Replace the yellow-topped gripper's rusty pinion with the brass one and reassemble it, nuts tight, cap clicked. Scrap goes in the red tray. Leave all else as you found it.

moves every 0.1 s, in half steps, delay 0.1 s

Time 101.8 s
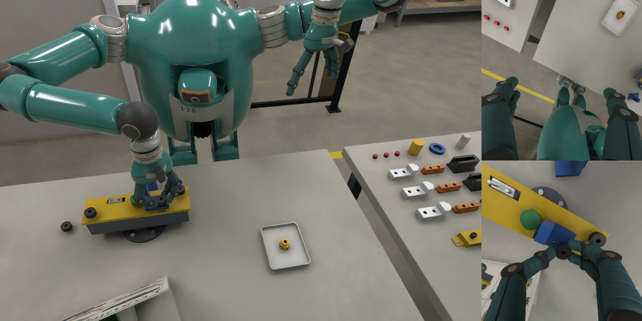C544 R455645366500600500569500573016t500484644i512517646m488516645e384584388 L548599425500600500419500441126t500575645i512426647m488426647e601560474

R502500500500388500500t500523488i500480491m500481492
R500502500500406500500i500479491e500498500
R500500500500428500500
R500500500500452500500
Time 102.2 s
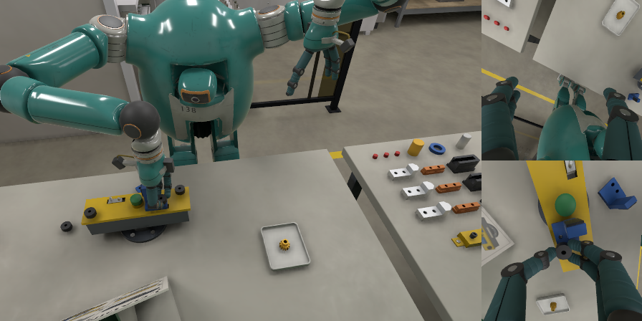C544 R455645366500600500496500600015t500484644i512517646m488516645e384584388 L548599425500600500419500441126t500575645i512426647m488426647e601560474

R500498500500472500500
R500496500500488500500
R500494500
R500492500
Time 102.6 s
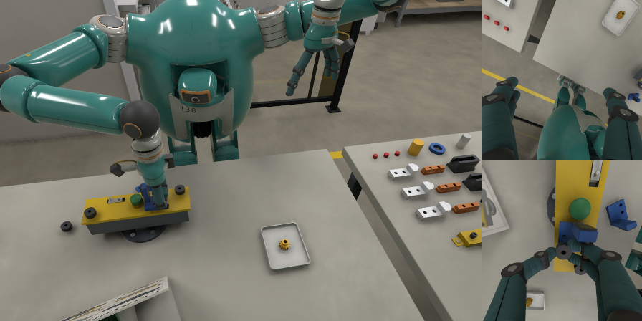C544 R455645366500600500471500596015t500484644i512517646m488516645e384584388 L548599425500600500419500441126t500575645i512426647m488426647e601560474

hold
hold
hold
R508484493
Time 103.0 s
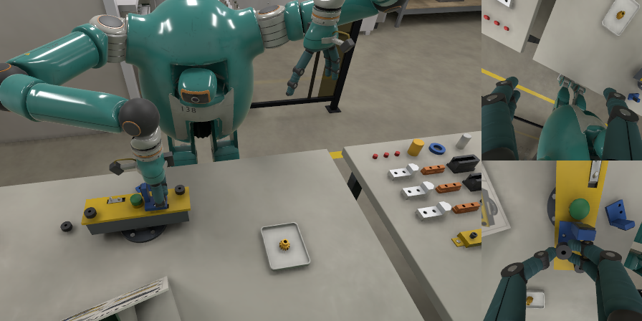C544 R455644366500600500471500596015t500484644i512517646m488516645e384584388 L548599425500600500419500441126t500575645i512426647m488426647e601560474

R519470483
R538464463
R553468448
R556480446
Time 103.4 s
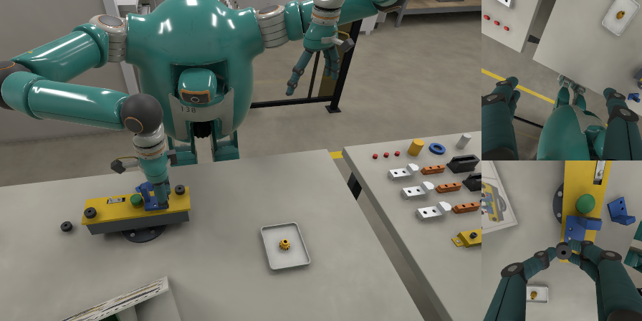C544 R459639361500600500472500596015t500484644i512517646m488516645e389582386 L548599425500600500419500441126t500575645i512426647m488426647e601560474

R551500452
R539538461498502500500
R530572468
R521598479
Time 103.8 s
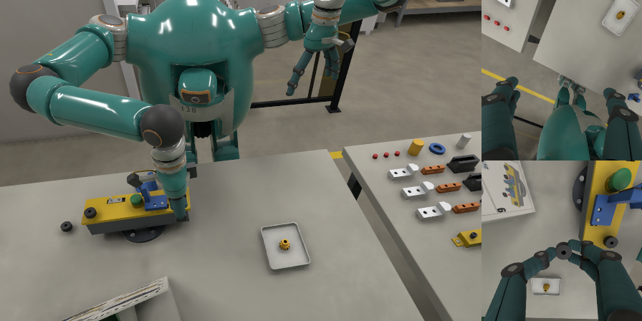C544 R470639351499600500472500596015t500484644i512517646m488516645e404583384 L548599425500600500419500441126t500575645i512426647m488426647e601560474

R515604487
R508596493
R504578496
R500558498
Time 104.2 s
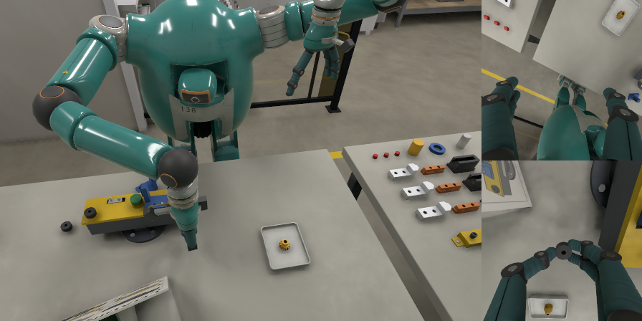C544 R474660348499600500472500596015t500484644i512517646m488516645e409594383 L548599425500600500419500441126t500575645i512426647m488426647e601560474

R500542500
R500522500
hold
hold
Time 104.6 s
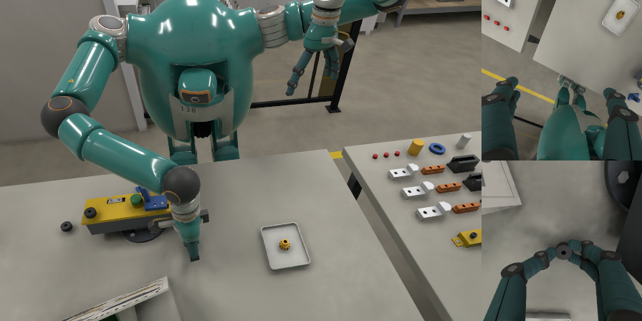C544 R474669347500600500472500596015t500484644i512517646m488516645e410599383 L548599425500600500419500441126t500575645i512426647m488426647e601560474

hold
R500500502t500520490i500481493m500483493
Rt500515493i500486495m500488495
Rt500505498i500495499m500496499
R502500500t500499500i500501500m500501500
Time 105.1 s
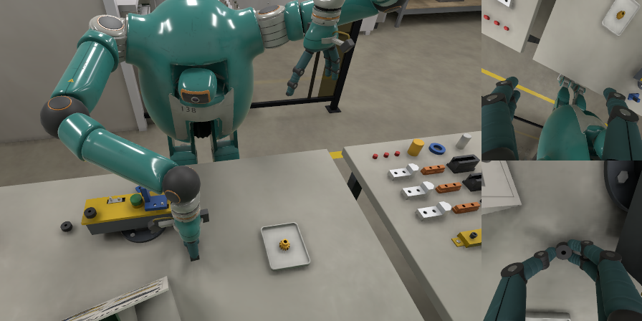C544 R474669348500600499472500596015t500484644i512517646m488516645e410599383 L548599425500600500419500441126t500575645i512426647m488426647e601560474

Rt500498500i500502500m500502500
Rt500498500i500503500m500503500
R500500500t500497500i500504500m500504500
hold
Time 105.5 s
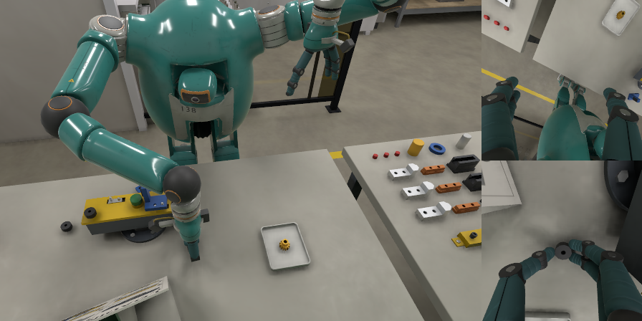C544 R474669348500600499472500596021t500481644i512519646m488519646e410599383 L548599425500600500419500441126t500575645i512426647m488426647e601560474

Rt500497500i500503500
Rt500497500i500502500m500502500
Rt500497501m500502501
R500496500t500497501i500502500m500502501
R498474500500498500500
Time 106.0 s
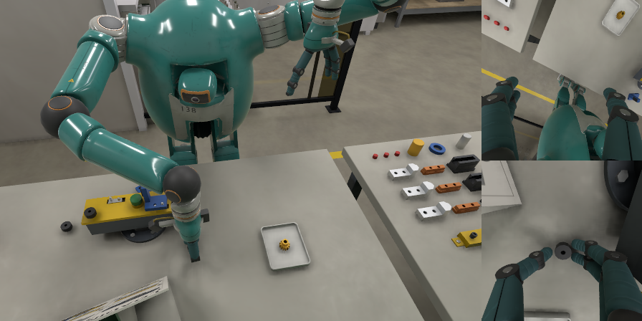C544 R474669348500600499472500596029t500477644i512523646m488522646e410599383 L548599425500600500419500441126t500575645i512426647m488426647e601560474

R498446502500494500500t500495500i500505500m500505500
R492418507502476500500t500491500i500509500m500509500
R487406511502452500500
R479418515500426500500
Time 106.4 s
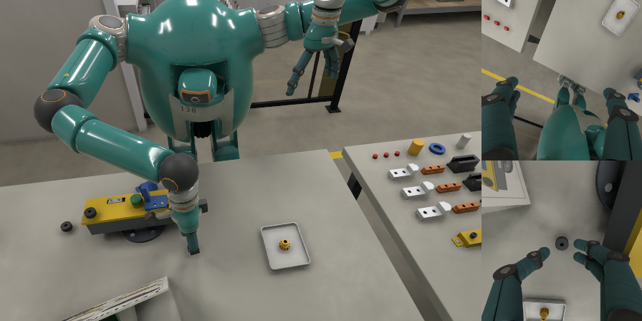C544 R473659348500600500465500593039t500471645i512528646m488527647e408593383 L548599425500600500419500441126t500575645i512426647m488426647e601560474

R473442522502404500500
R470466524502394500500
R470482524500392500500m500501500
R468490524500390500500
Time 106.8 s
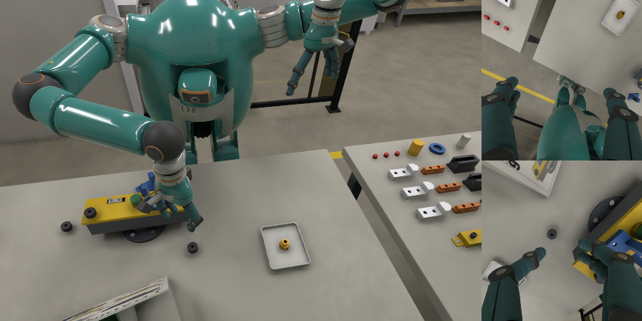C544 R468645352500600500415500552049t500467645i512533646m488532647e400586384 L548599425500600500419500441126t500575645i512426647m488426647e601560474

R468492524502390502500
R470492524502390502500
R470492524500390500500e465490508
R470492524500390500500
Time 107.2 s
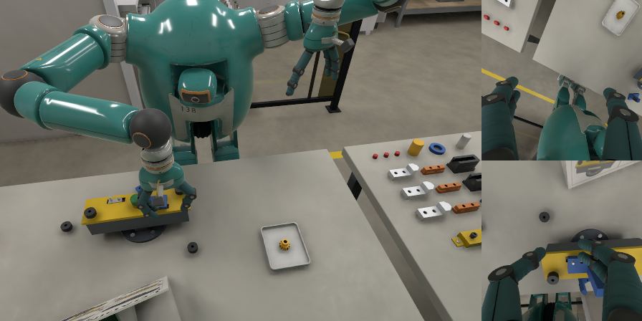C544 R461643358499600499404499473049t500467645i512533646m488533647e392586385 L548599425500600500419500441126t500575645i512426647m488426647e601560474

R470494524500390500500
R470494524500390500500
R470494524500394502500
R473494522500406500500
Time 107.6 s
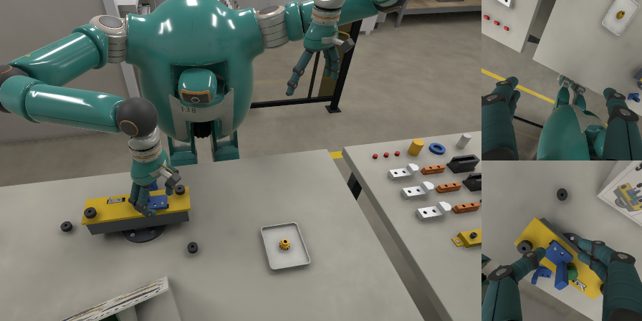C544 R455642363500600498454498411049t500467645i512533646m488533647e384584388 L548599425500600500419500441126t500575645i512426647m488426647e601560474

R477496518500422500500
R485504511500444500500
R490510507500464500500
R494508504500482500500
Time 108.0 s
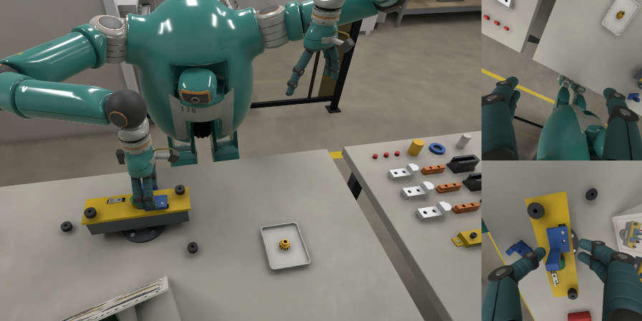C544 R450641367501600497511497401049t500467645i512533646m488533647e378585390 L548599425500600500419500441126t500575645i512426647m488426647e601560474

hold
hold
hold
R502518500
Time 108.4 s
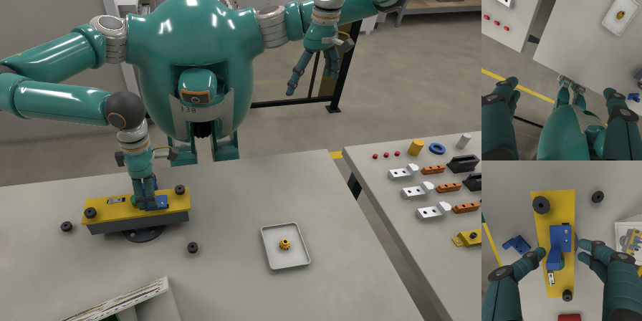C544 R449642368501600497519497402049t500467645i512533646m488533647e377585390 L548599425500600500419500441126t500575645i512426647m488426647e601560474

R504534500500500502500e506510496
R502540500e506512496
R500532500t500503500i500497500m500496500
R500520500t500511500i500489500m500488500
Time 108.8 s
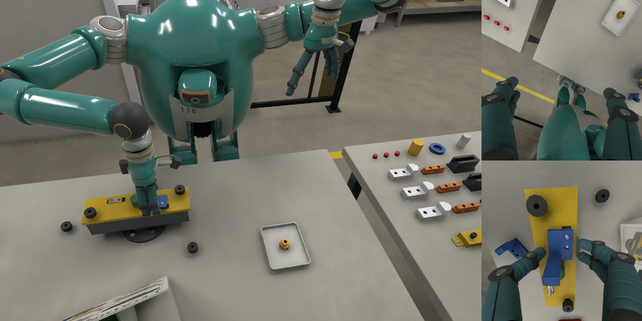C544 R450649368500600498519498402049t500467645i512533646m488533647e378587390 L548599425500600500419500441126t500575645i512426647m488426647e601561474

Ri500489500m500489500
Rt500505500i500497500m500497500
Rt500510497i500494498m500494498
Rt500517494i500488496m500488496
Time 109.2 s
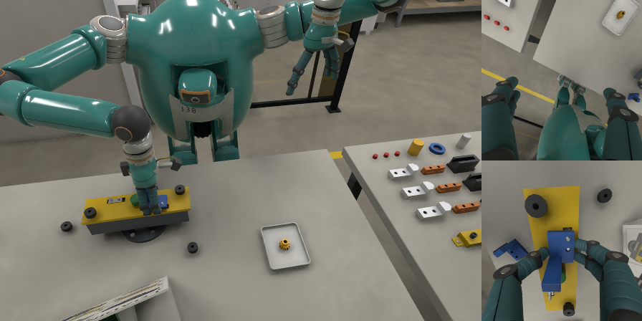C544 R450650368500600498519498402037t500472645i512526647m488526647e378588390 L548599425500600500419500441126t500575645i512426647m488426647e601561474

R500504498t500518494i500487496m500487496
R500496498t500519494i500486496m500486496
R500486500
R500474500
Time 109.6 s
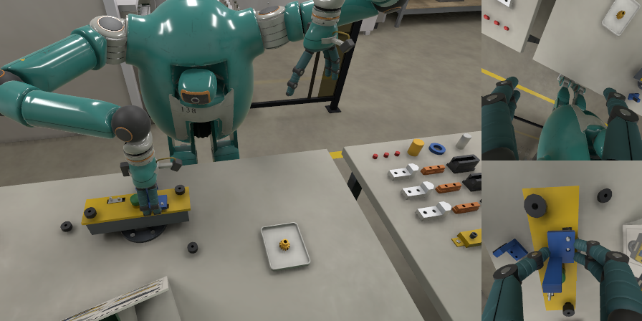C544 R450649368500600498519498402034t500474644i512525646m488525646e378588390 L548599425500600500419500441126t500575645i512426647m488426647e601561474

R500470500
R500480500
hold
hold
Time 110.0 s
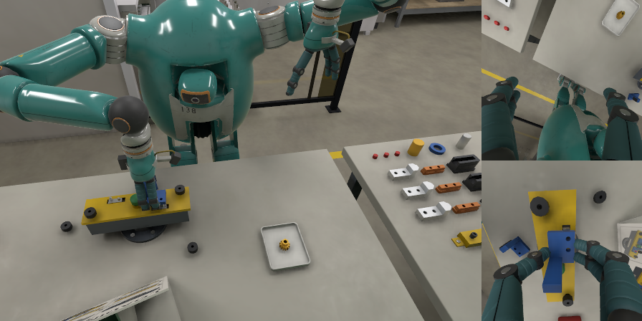C544 R450645368500600497519497402034t500474645i512525646m488525646e378586390 L548599425500600500419500441126t500575645i512426647m488426647e601561474

hold
R504480502
R514462503
R541462509502500500500
R569476515
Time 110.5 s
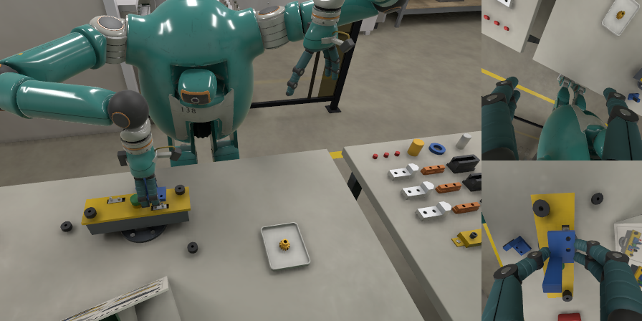C544 R451641368500600497519497402034t500474645i512525646m488525646e379584390 L548599425500600500419500441126t500575645i512426647m488426647e601561474

R593496518502498502500
R606516521504498504500
R600542521
R588564520502498500500
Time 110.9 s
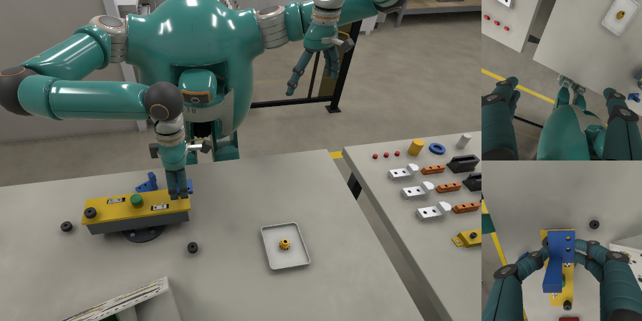C544 R469639372499600500519500402034t500474645i512525646m488525646e397584384 L548599425500600500419500441126t500575645i512426647m488426647e601561474

R565588514
R543598509500498500500
R522592504
R512578501
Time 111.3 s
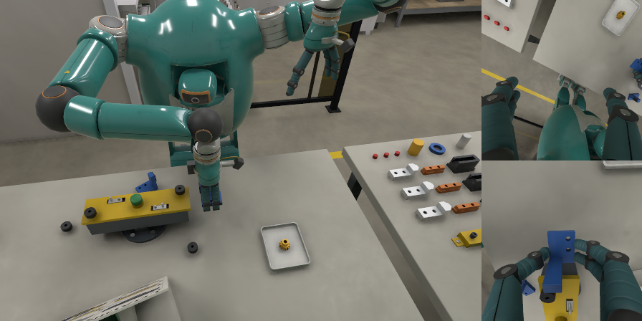C544 R484657375498600501521502402034t500474645i512525646m488525646e411594383 L548599425500600500419500441126t500575645i512426647m488426647e601561474

R504558500
R500540502
R500520500
hold
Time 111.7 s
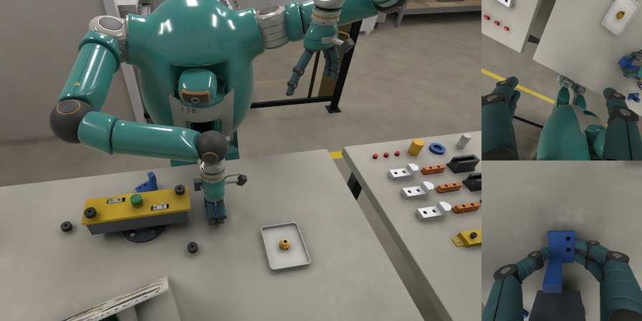C544 R486670375498600501521502402034t500474645i512525646m488525646e413601383 L548599425500600500419500441126t500575645i512426647m488426647e601561474

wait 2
R500502500t500522492i500484496m500484495
R500500500500500500500t500518494i500487497m500486496
Rt500506498i500495499m500495499
Rt500499500i500501500m500501500
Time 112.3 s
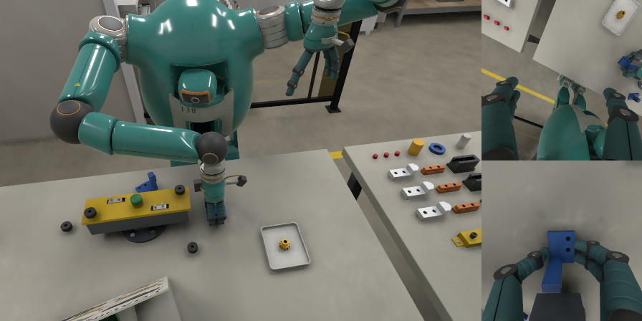C544 R486670375499600500521501402033t500474645i512525646m488524646e413602383 L548599425500600500419500441126t500575645i512426647m488426647e601561474

Rt500498500i500502500m500502500
Rt500498500i500504500m500504500
Rt500497500i500505500m500505500
Rt500495500i500507500m500508500
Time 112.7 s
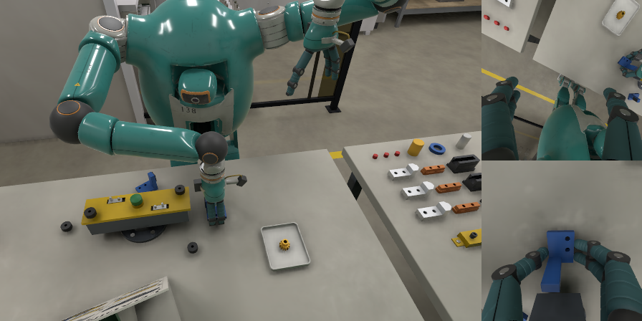C544 R486670375499600500521501402038t500471645i512527646m488526646e413602383 L548599425500600500419500441126t500575645i512426647m488426647e601561474

Ri500507501m500508501
Ri500506501m500507500
Ri500505501
R500498498m500503501
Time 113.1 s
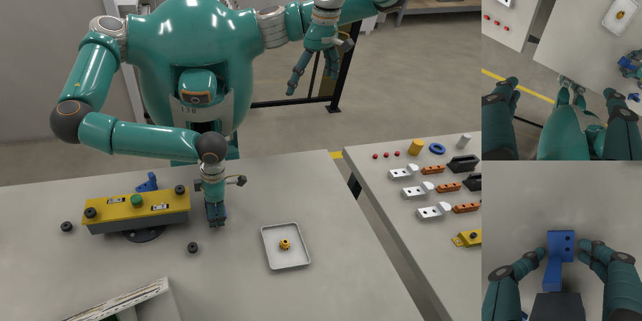C544 R486670375499600500521501402050t500466645i512533646m488534646e413602383 L548599425500600500419500441126t500575645i512426647m488426647e601561474

R500476498i500504501m500499500
R498446498t500503500i500497500m500496500
R496414500t500504501i500493500m500490500
R492394501t500504501i500495500m500495500
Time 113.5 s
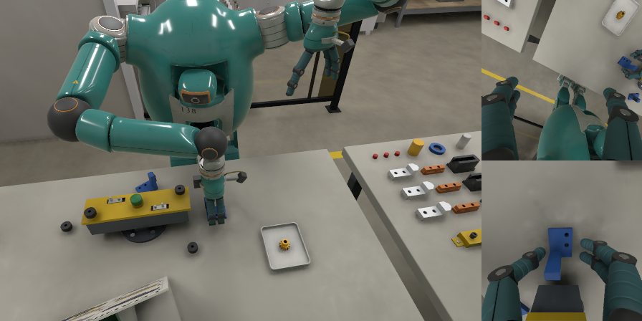C544 R486665375499600500521501402052t500467645i512536647m488535646e413599383 L548599425500600500419500441126t500575645i512426647m488426647e601561474

R486382499t500504500i500495500m500495500
R476380498t500504500i500495500m500496500e478428504
R460390495500500500500t500507498i500495499m500494499
R443406492t500501500i500497500m500498500
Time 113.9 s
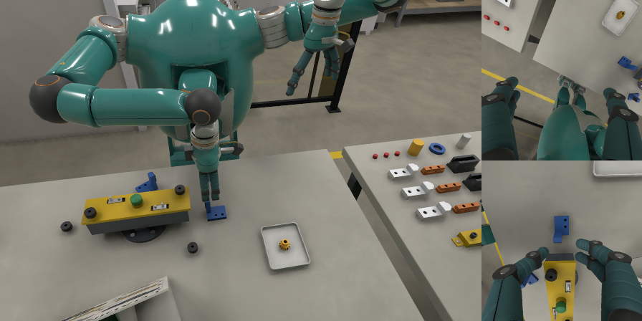C544 R482640374499600500521500402040t500472646i512529647m488528647e409585383 L548599425500600500419500441126t500575645i512426647m488426647e601561474

R421442489500502500500
R405478487498502498500
R393516485498502498500
R391538484498502498500
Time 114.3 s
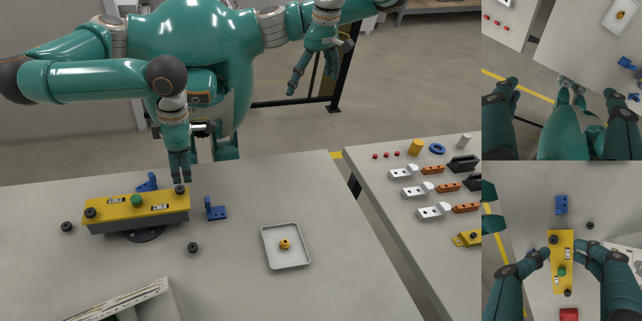C544 R466627372500600499520499402035t500473645i512526647m488526646e394578386 L548599425500600500419500441126t500575645i512426647m488426647e601561474

R397544485498502500500
R411540488
R437536492
R462530495498502500500
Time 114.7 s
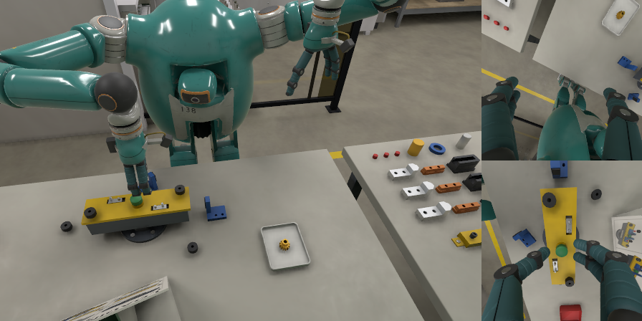C544 R444635369501600497519497402036t500473645i512526647m488526647e373582393 L548599425500600500419500441126t500575645i512426647m488426647e601561474

R482518497
R494506498500500500500
hold
hold
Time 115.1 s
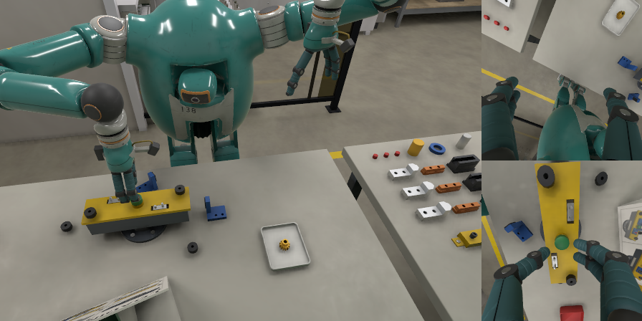C544 R439639369501600496518496402036t500473645i512526647m488526647e368583395 L548599425500600500419500441126t500575645i512426647m488426647e601560474

R502516500
R502532500e502508498
R502536500
R502530498t500504500i500496500m500496500
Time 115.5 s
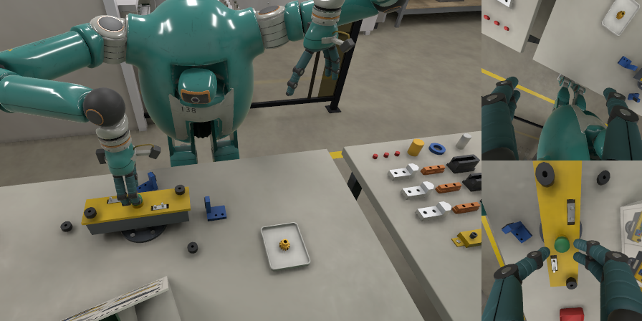C544 R439643369501600497518497402036t500473645i512526647m488526647e369585395 L548599425500600500419500441126t500575645i512426647m488426647e601561474

R500518500t500512500i500488500m500488500
R500506500t500507498i500495499m500495499
Rt500502500i500498500m500498500
Rt500503499i500498499m500498499
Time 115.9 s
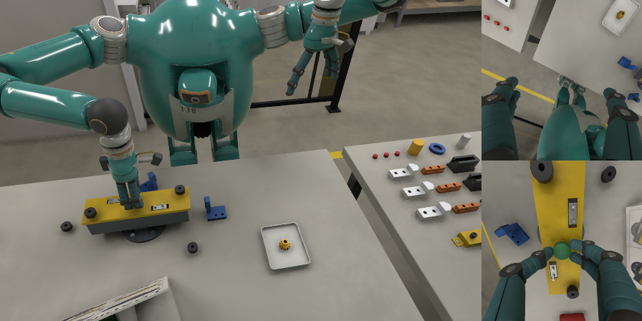C544 R439647369501600497518497402022t500479646i512519647m488519647e369586395 L548599425500600500419500441126t500575645i512426647m488426647e601561474

Rt500513496i500490497m500490497
Rt500523491i500483494m500483494
Rt500527487i500481492m500480492
R500496498i500482493
R500482498m500480492
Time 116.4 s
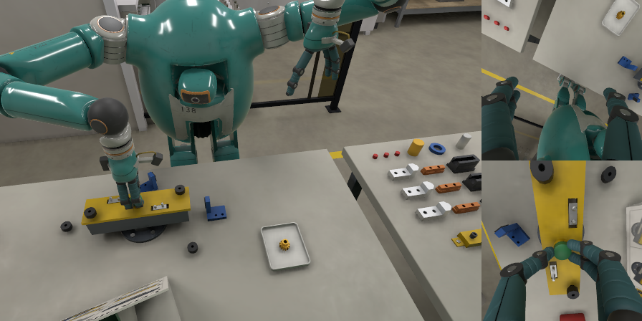C544 R439647369501600497518497402018t500481645i512516646m488517646e369586395 L548599425500600500419500441126t500575645i512426647m488426647e601561474

R500468498
R500472500t500523489i500485494m500482493
Rt500517493i500488496m500485495
hold
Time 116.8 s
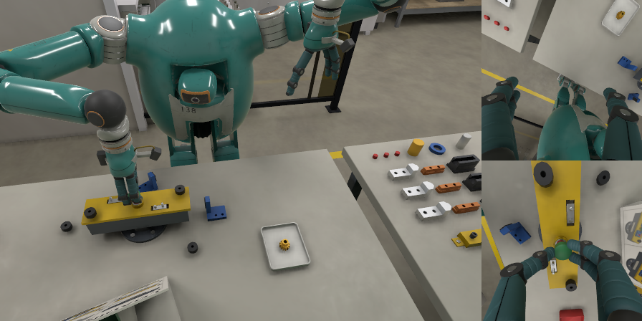C544 R439642368501600496518496402018t500482645i512516646m488518646e369584395 L548599425500600500419500441126t500575645i512426647m488426647e601560474

hold
R500492498500510500500
R502484494500524500500
R505490490500550500500
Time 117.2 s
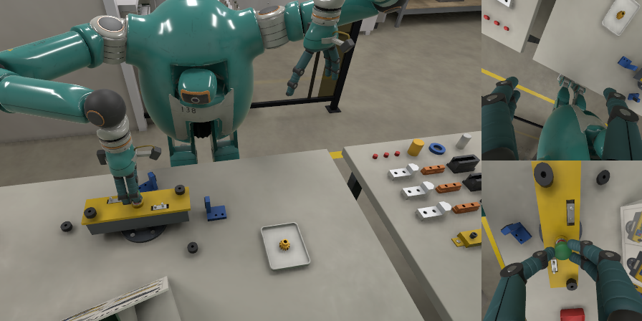C544 R439641368501600497515497401018t500482645i512516646m488518646e369584395 L548599425500600500419500441126t500575645i512426647m488426647e601561474

R509500483500574502500
R511506479500592502500t500519492i500486495m500484494
R510508477500602500500t500521491i500484494m500482493
R510510477498606500500t500523489i500483493m500480492e521498489
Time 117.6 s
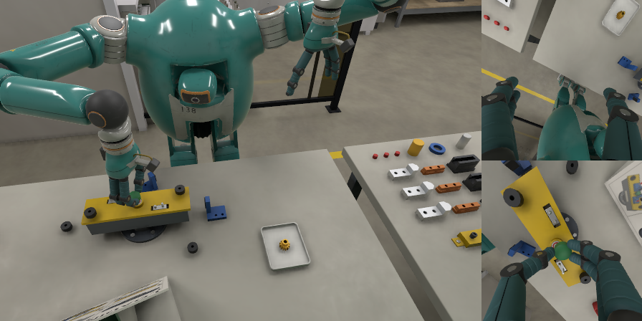C544 R441641365498600497466497406018t500482645i512516646m488518646e372584393 L548599425500600500419500441126t500575645i512426647m488426647e601561474

R511508479498608502500t500524488i500482492m500479491e523496488
R510508477500608502500e523500488
R512508477500608500500
R510510477498608500500
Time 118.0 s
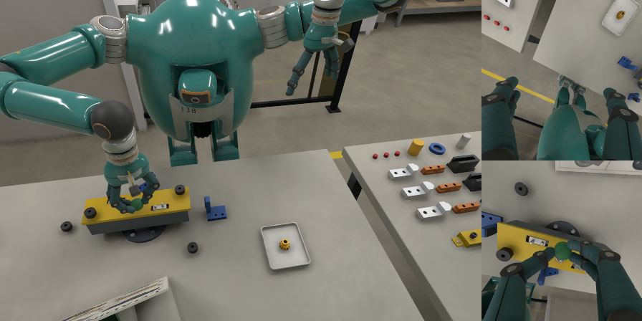C544 R443642360496600499409496459018t500482645i512516646m488518646e377584390 L548599425500600500419500441126t500575645i512426647m488426647e601561474

R510508477498608500500
R510508477498608500500
R510508477498608502500
R510508477500608502500
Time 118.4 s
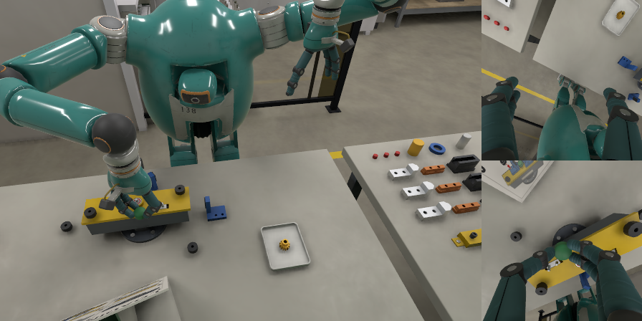C544 R445645355497600502407496538018t500482645i512516646m488518646e381585389 L548599425500600500419500441126t500575645i512426647m488426647e601561474

R510508477500606500500
R510508477498606500500
R510510477498608500500
R510514477500608500500
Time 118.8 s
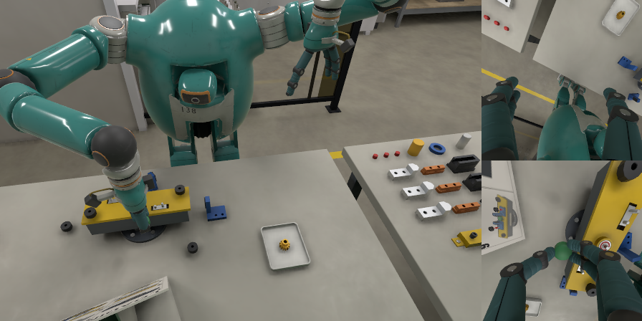C544 R448646350498600504462496593018t500482644i512516646m488518646e385587387 L548599425500600500419500441126t500575645i512426647m488426647e601561474

R510524477500606500500e516504495
R509544479500600502500
R509560483498588500500
R505576488498564500500
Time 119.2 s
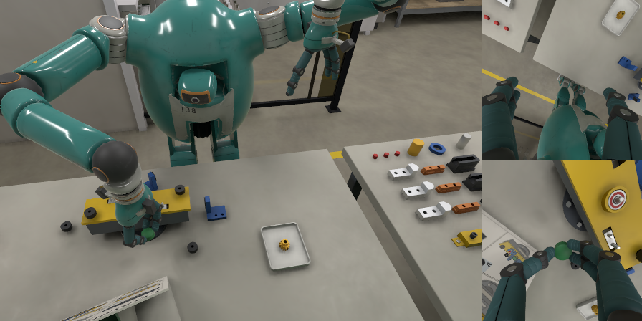C544 R450652345501600504539496592018t500482644i512516646m488518646e388589386 L548599425500600500419500441126t500575645i512426647m488426647e601561474

R503580492500540500500
R502568496500520500500t500521491i500484494m500480492
R500546500t500516494i500488496m500484494
R500522500
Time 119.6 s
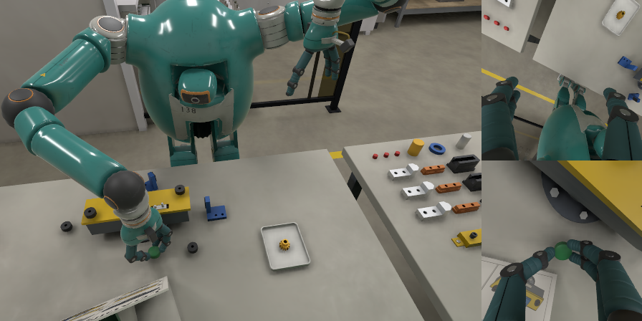C544 R451668344502600503567496574018t500482645i512516646m488518646e391597385 L548599425500600500419500441126t500575645i512426647m488426647e601561474

Ri500488495
Rt500520491i500486494m500482493
Rt500522490i500484493m500481492
Rt500526487i500481492m500478490
R500504500t500527487m500477490
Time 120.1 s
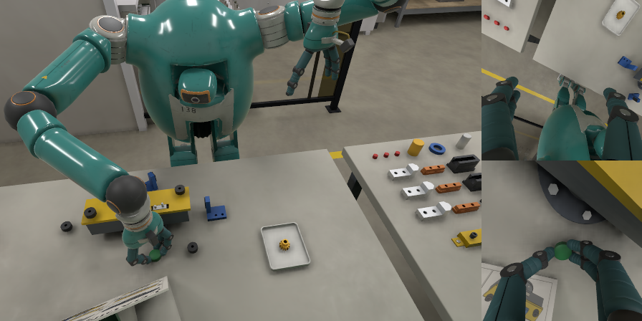C544 R451670343502600502568497574018t500482645i512516646m488518646e391598386 L548599425500600500419500441126t500575645i512426647m488426647e601561474

R498502500t500521491i500485494m500482493
Rt500507497i500495498m500494498
Rt500499500i500501500m500501500
Rt500498500i500502500m500502500
Rt500497500i500503500m500503500
Rt500496500i500503500m500504500
Rt500493500i500507500m500506500
Rt500492501i500507500
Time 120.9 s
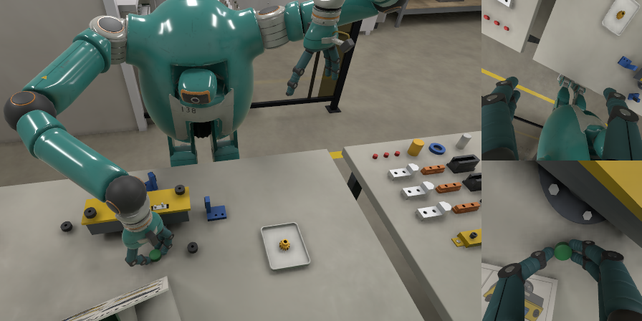C544 R451670343502600502568497574024t500479644i512519646m488522646e391598386 L548599425500600500419500441126t500575645i512426647m488426647e601561474

Rt500492501m500503500
Rt500493501m500501500
R500498500t500494501
R500478502t500495502i500500501
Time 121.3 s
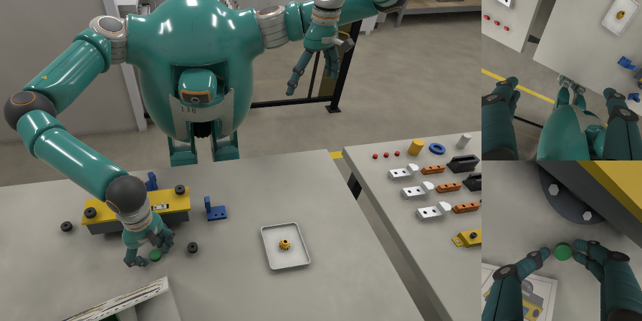C544 R451670343502600502567497574036t500473645i512526646m488526646e390598386 L548599425500600500419500441126t500575645i512426647m488426647e601561474

R500452504t500501501i500498501m500499500
R505420512500504500500t500507498i500496499m500495499
R512400527500508500500t500504499i500499500m500499500
R522402553500514502500t500508498i500494499m500495499
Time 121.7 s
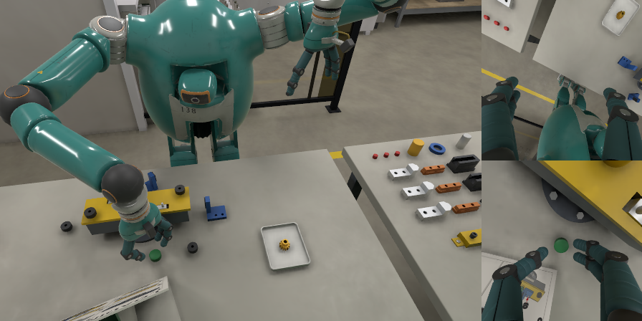C544 R451660345502600502568497573036t500472646i512525646m488525646e389593386 L548599425500600500419500441126t500575645i512426647m488426647e601561474

R529416576500520504500t500515496i500488497m500489497
R536438592498524504500t500502500i500498500m500498500
R539456598498526502500t500495502i500505501m500505501
R534472588500524502500m500507502
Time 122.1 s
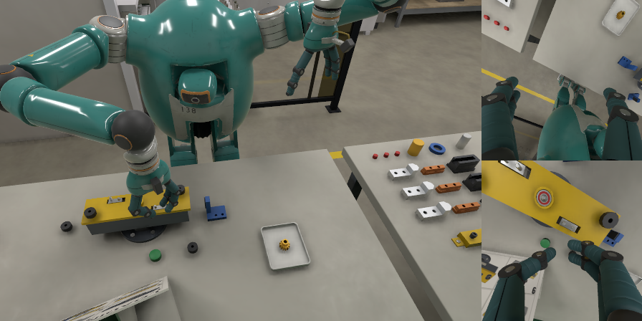C544 R457642360501600501578499563017t500483643i512517645m488517644e387583387 L548599425500600500419500441126t500575645i512426647m488426647e601561474

R527484572500520502500
R519506549502512502500
R512520527502506500500
R505518512502504500500
